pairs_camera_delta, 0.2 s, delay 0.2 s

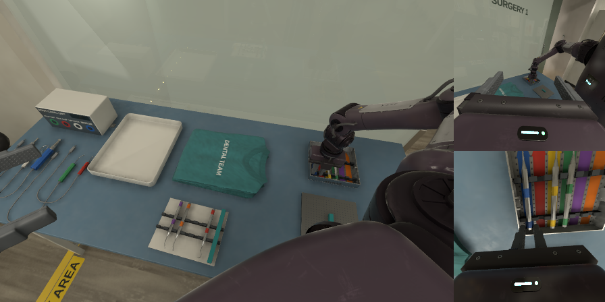R 348 78 850, 0 61 79, 97 18 -13, 17. L -240 39 274, 80 -43 43, 60 58 -55, 110. Base. Camera 1608, 0 -62 -79

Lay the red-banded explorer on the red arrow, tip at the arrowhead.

R: position x=-38 y=-18 z=-47 rotation rx=-0.6 ry=+0.0 rz=+0.0 grip=+4 | L: position x=+0 y=+1 z=-1 rotation rx=+0.1 ry=+0.0 rz=+0.0 | base forward=+0 left=+0 turn_left=+0.0
